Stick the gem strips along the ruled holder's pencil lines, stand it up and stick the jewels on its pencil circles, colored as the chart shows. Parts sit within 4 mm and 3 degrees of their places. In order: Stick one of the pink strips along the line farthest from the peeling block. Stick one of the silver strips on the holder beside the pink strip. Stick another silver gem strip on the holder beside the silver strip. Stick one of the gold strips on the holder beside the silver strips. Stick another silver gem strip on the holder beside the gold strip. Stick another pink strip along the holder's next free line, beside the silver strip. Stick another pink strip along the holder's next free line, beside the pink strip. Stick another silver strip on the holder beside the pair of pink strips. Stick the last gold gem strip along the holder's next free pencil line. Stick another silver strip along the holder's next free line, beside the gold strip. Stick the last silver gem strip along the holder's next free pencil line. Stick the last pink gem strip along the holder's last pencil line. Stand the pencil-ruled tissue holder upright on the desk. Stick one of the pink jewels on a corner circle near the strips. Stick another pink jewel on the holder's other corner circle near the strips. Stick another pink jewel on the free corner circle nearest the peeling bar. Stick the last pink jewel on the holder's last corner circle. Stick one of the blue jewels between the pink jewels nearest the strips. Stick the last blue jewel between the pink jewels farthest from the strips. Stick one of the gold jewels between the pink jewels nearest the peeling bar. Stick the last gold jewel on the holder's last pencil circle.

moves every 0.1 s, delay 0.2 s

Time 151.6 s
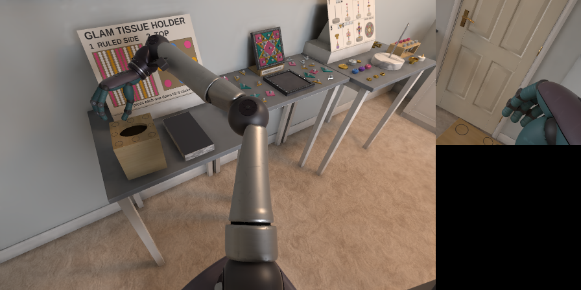C545 R425594373479587456424457452039t515520624i521573625m504574625r487574622l472577609e519580353

R484499487 B501485500
R483500487 B500484500
R483499487 B500484500
R483499486 B501484500
R482499486 B501483500
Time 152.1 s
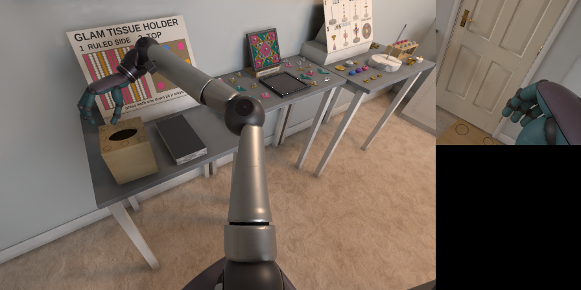C545 R420593369479587456424457451039t515520624i521573625m504574625r487574622l472577609e517578354

R481500486 B501483500
R482499485 B501483500
R481499485 B501483500
R481499485 B501482500
R482499485 B501482500
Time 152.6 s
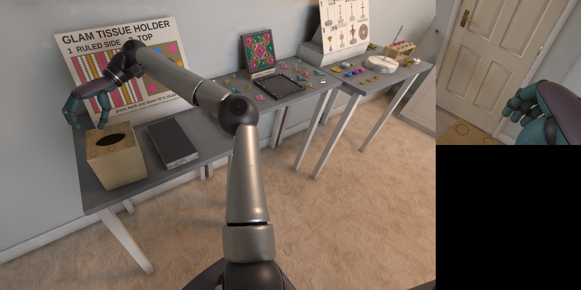C546 R412596360479587456424457451039t515520624i521573625m504574625r487574622l472577609e513581351

R482499485 B501483500
R482500485 B501483500
R481500485 B501483500
R482499486 B501483500
R482499486 B501484500
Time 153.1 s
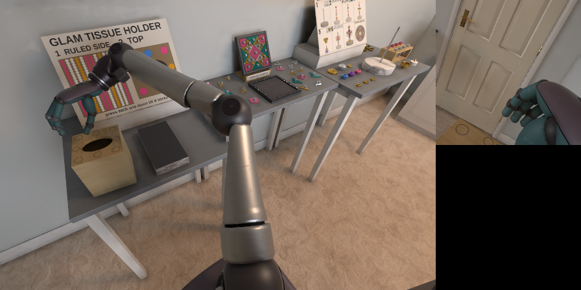C546 R405595356479587456424457452039t515520624i521573625m504574625r487574622l472577609e509579351

R482499486 B501484500
R483499486 B501484500
R484499487 B501484500
R484499487 B500485500
R484499487 B500485500
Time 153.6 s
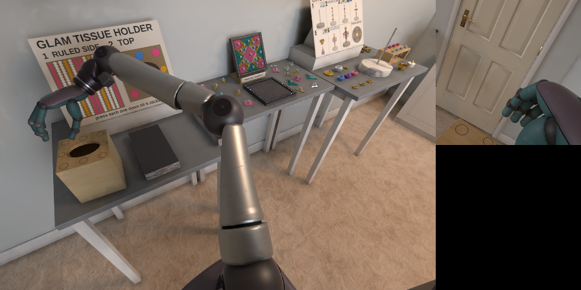C545 R398594354479587456424457452039t515520624i521573625m504574625r487574622l472577609e505578353

R484499487 B501486500
R485500489 B501486500
R486500489 B501487500
R487499489 B501487500
R488499490 B501488500
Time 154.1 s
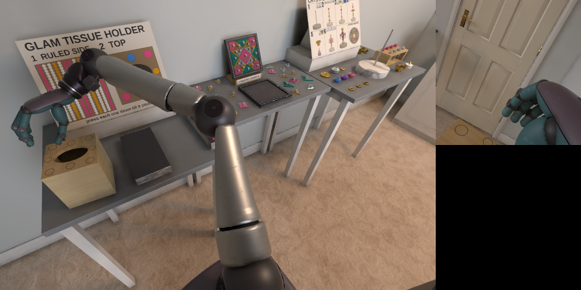C546 R391596347478587456423457452039t515520624i521573625m504574625r487574622l472577609e500579348

R488499490 B500489500
R489499491 B500490500
R490499491 B500491500
R491500492 B501491500
R492500492 B501492500
